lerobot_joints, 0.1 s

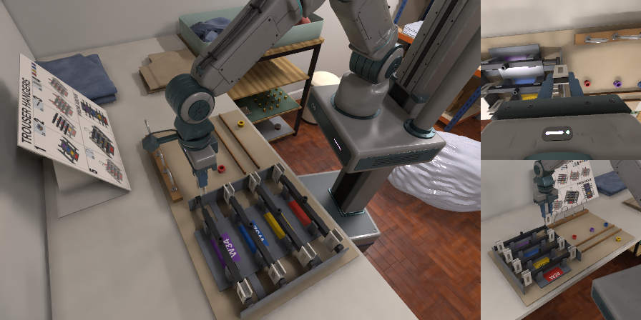R joints -26 43 -4 83 4 55 4, 605 236 148, 0 0 -100, 29 -96 0, 29. Torso joints 521. Base. Camera 602 630 647, -16 -64 -75, -98 20 4
{"j1.pos": -26.3, "j2.pos": 42.9, "j3.pos": -4.5, "j4.pos": 82.6, "j5.pos": 3.6, "j6.pos": 54.5, "j7.pos": 3.9, "grip.pos": 26, "t1.pos": 520.9, "forward.pos": 0.0, "left.pos": 0.0, "turn_left.pos": 0.0}

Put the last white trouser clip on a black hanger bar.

{"j1.pos": -28.3, "j2.pos": 45.7, "j3.pos": -4.2, "j4.pos": 78.4, "j5.pos": 3.6, "j6.pos": 55.6, "j7.pos": 6.2, "grip.pos": 0, "t1.pos": 520.9, "forward.pos": 0.0, "left.pos": 0.0, "turn_left.pos": 0.0}
